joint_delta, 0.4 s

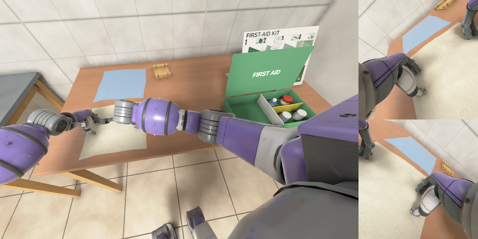R joints 65 9 -64 79 7 -82 74, 552 3 15, 0 0 -100, 96 -26 0, 50, tips 15 14 124, 24 79 126, 6 80 125, -10 40 67. L joints 74 40 -71 77 47 -43 28, 602 193 15, 0 0 -100, -96 26 0, 50, tips 15 -14 124, 24 -79 125, 6 -79 126, -10 -40 66. Torso joints 468. Base. Head -25 55. Camera 134 -31 545, 52 -24 -82, -42 -91 0

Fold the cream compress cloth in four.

R497496500487498510500499t500500500i499500500m500500500r500501499 L497493499485501510494501t500501500i500500500r500500500 B500500500 E501500
